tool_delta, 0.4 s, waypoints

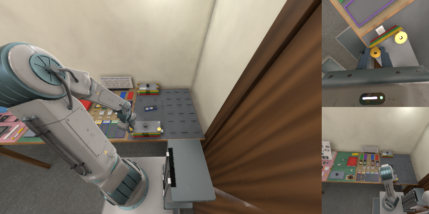R -199 621 370, -1 100 0, 46 0 89, 23. Base. Head -91 47. Camera 704, 0 74 68, 100 0 0

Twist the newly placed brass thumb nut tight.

R500500500500500604497 B500500500 E501500
